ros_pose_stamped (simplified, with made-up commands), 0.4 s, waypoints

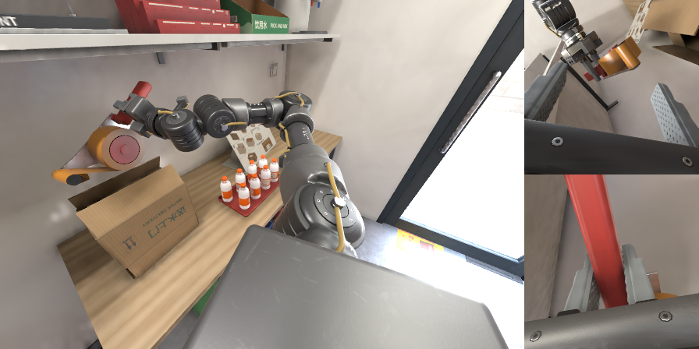R 595 -396 503, 99 -11 8, 1 -54 -84, 22. L 577 -38 465, -23 -95 -22, 76 -3 -64, 84. Base. Head -68 38. Camera 82 -82 660, 29 -73 -62, -93 -37 0
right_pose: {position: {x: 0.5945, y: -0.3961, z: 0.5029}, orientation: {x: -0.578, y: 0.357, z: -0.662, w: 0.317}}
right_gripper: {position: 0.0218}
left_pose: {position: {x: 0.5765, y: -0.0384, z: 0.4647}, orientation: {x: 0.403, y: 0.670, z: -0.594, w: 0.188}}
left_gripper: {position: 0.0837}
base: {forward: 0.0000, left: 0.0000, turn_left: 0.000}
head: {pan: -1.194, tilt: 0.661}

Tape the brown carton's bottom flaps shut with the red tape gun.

right_pose: {position: {x: 0.5950, y: -0.3949, z: 0.5038}, orientation: {x: -0.579, y: 0.357, z: -0.661, w: 0.316}}
right_gripper: {position: 0.0000}
left_pose: {position: {x: 0.5764, y: -0.0360, z: 0.4650}, orientation: {x: 0.402, y: 0.670, z: -0.595, w: 0.190}}
base: {forward: 0.0000, left: 0.0000, turn_left: -0.149}
